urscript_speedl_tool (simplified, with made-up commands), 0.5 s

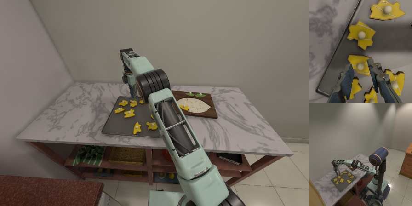R -143 505 629, 1 100 1, 62 0 -78, 32. Base. Camera 583, 0 67 74, 100 0 0

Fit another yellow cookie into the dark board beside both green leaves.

speedl(in_tool([-0.019, -0.006, 0.053, 0.00, 0.00, 0.00]), a=5)
rq_move(196)
set_base([0.000, 0.000, 0.000])
